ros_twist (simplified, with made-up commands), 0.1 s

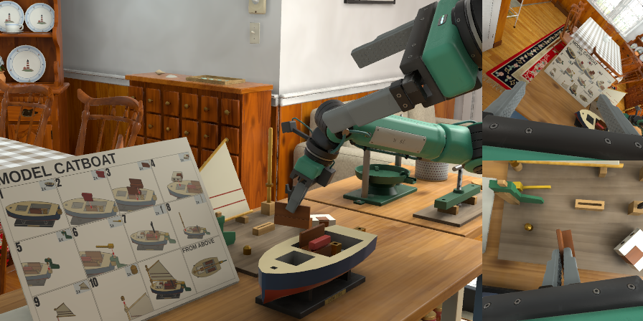R 596 -402 107, 40 -11 -91, -25 -97 0, 5. L 466 318 450, 83 -36 -43, -17 -89 42, 110. Camera 450 995 527, 18 -96 -23, -98 -19 2

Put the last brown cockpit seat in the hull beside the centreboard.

right_twist: {linear: {x: -0.106, y: 0.070, z: 0.085}, angular: {x: 0.00, y: -0.01, z: 0.69}}
right_gripper: {position: 0.000}
left_twist: {linear: {x: 0.000, y: 0.000, z: 0.000}, angular: {x: 0.00, y: 0.00, z: 0.00}}
left_gripper: {position: 0.110}
